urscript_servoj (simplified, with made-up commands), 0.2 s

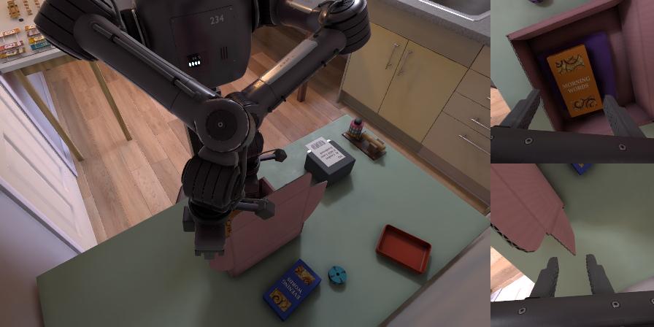R joints 123 6 -140 65 -72 46 -111, 597 -167 277, -5 -13 -99, 94 -35 0, 36. L joints 103 6 -112 93 -68 10 72, 442 -25 135, 1 -1 -100, 97 -25 1, 83. Torso joints 760. Base. Camera 847 -184 805, -59 23 -77, 40 92 -3
right: servoj([2.1478, 0.1091, -2.4356, 1.1387, -1.2626, 0.7954, -1.9295])
right: rq_move(172)
left: servoj([1.7906, 0.1094, -1.9609, 1.6301, -1.1836, 0.1821, 1.2609])
left: rq_move(63)
set_torso([0.760])
set_base([0.000, 0.000, 0.0000])

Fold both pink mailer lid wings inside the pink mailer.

right: servoj([2.1509, 0.1079, -2.4350, 1.1392, -1.2648, 0.7974, -1.9299])
left: servoj([1.9117, 0.1727, -1.9934, 1.7586, -1.1384, 0.2412, 0.9100])
left: rq_move(69)
set_torso([0.759])
set_base([0.000, 0.000, 0.0001])
